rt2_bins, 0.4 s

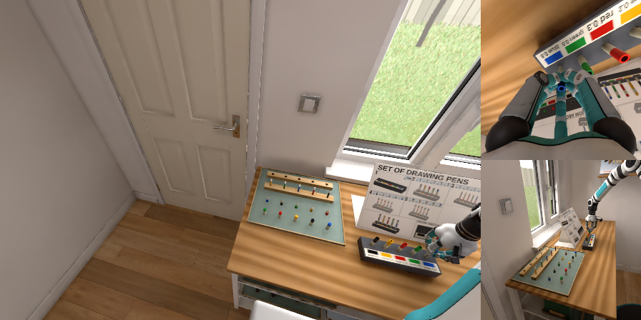R 529 -379 93, 4 0 -100, 99 15 4, 8, tips 0 -9 147, 10 -3 147, 7 11 147, -8 12 147, -12 -4 147. Base. Camera 22 208 845, 70 21 -68, 28 -96 0

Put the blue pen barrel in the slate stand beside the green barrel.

0 128 129 121 128 128 128 255 128 128 128 128 128 128 128 128 128 128 128 128 128 128 128 128 128 128
